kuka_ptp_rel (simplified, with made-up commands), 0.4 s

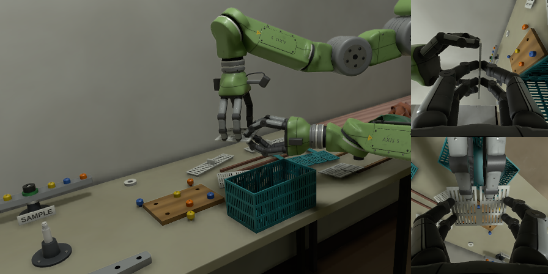R joints -29 15 52 47 116 152 55, 520 50 225, -1 0 -100, 0 100 0, 88, tips 18 -53 147, 18 52 147, -18 52 147, -18 -55 146. L joints -44 -45 45 82 68 53 -92, 485 50 210, 100 0 0, 0 0 -100, 0, tips 18 7 146, 18 -7 146, -18 -7 146, -18 7 146. Torso joints 814. Base. Camera 234 915 488, 38 -88 -29, -92 -37 -9

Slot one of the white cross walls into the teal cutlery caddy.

R: PTP_REL {A1 -0.03, A2 -0.01, A3 0.29, A4 -0.29, A5 -0.22, A6 0.22, A7 -0.38}
R: GRIP(102.1)
R: SET_thumb({thumb_x 0.0, thumb_y -16.0, thumb_z -1.4})
R: SET_index({index_x 0.0, index_y 22.6, index_z -0.5})
R: SET_middle({middle_x 0.0, middle_y 22.6, middle_z -0.5})
R: SET_ring({ring_x 0.0, ring_y -25.0, ring_z 0.0})
L: PTP_REL {A1 0.05, A2 -0.04, A3 -0.01, A4 0.04, A5 -0.01, A6 -0.05, A7 0.05}
